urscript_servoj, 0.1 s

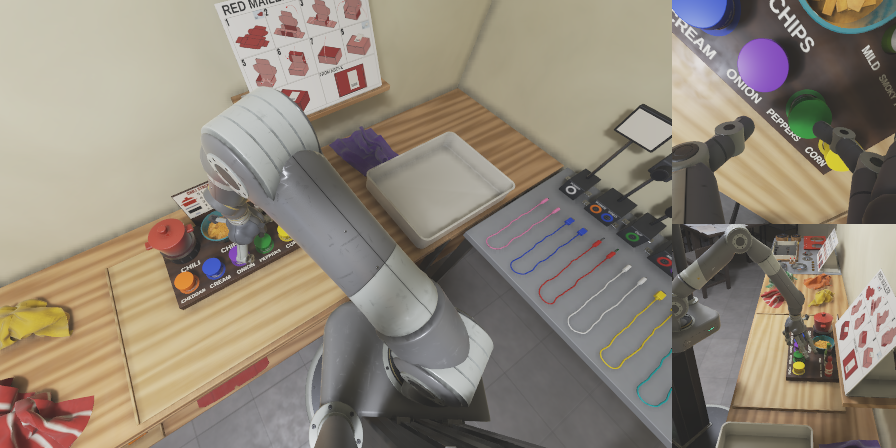R joints -56 46 -4 102 -4 37 49, 395 435 109, 0 0 -100, 98 -19 0, 68, tips 0 -47 176, 30 125 157, 0 44 178, -30 123 158. Torso joints 869. Base. Camera 7 159 921, 51 2 -86, 4 -100 0
servoj([-0.9713, 0.7972, -0.0709, 1.7806, -0.0753, 0.6526, 0.8638])
rq_move(142)
set_thumb([0.000, -0.047, 0.176])
set_index([0.030, 0.125, 0.157])
set_middle([0.000, 0.044, 0.178])
set_ring([-0.030, 0.123, 0.158])
set_torso([0.869])
set_base([0.000, 0.000, 0.0000])

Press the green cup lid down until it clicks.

servoj([-0.9805, 0.8116, -0.0682, 1.7852, -0.0669, 0.6321, 0.8775])
rq_move(141)
set_index([0.030, 0.124, 0.158])
set_middle([0.000, 0.045, 0.178])
set_ring([-0.030, 0.125, 0.157])
set_base([0.000, 0.000, 0.0001])
